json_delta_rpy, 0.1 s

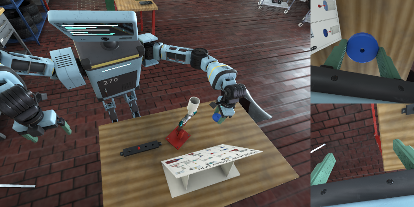R 437 -359 369, -1 0 -100, 18 98 0, 110. L 607 414 216, 1 -1 -100, -90 43 -1, 55. Base. Camera 846 -139 907, -54 31 -78, 46 89 3

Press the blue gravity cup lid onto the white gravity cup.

{"left": {"position": {"x": -1.0, "y": -8.4, "z": 24.9}, "grip": 0.42}}
